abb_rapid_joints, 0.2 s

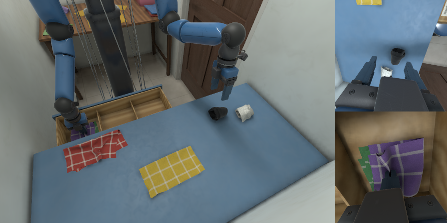R joints 22 -12 67 0 -55 -22, 268 -291 654, 0 0 -100, 0 -100 0, 3. L joints 15 12 98 4 -101 -109, 522 322 958, 16 -2 -99, -98 8 -16, 70. Torso joints 789. Base. Camera 865 -81 1444, -55 27 -79, 41 91 2
T_ROB_R: MoveAbsJ [22.0,-11.6,66.5,0.2,-54.8,-21.9], vmax, fine, tool0;
T_ROB_R: g_MoveTo 2.5;
T_ROB_L: MoveAbsJ [15.3,11.5,98.4,3.6,-101.1,-108.9], vmax, fine, tool0;
T_ROB_L: g_MoveTo 69.6;
Set_torso [789.1];
Set_base [0.0,0.0,0.0];

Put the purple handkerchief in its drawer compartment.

T_ROB_R: MoveAbsJ [22.1,-12.5,68.7,0.2,-56.1,-21.9], vmax, fine, tool0;
T_ROB_R: g_MoveTo 2.4;
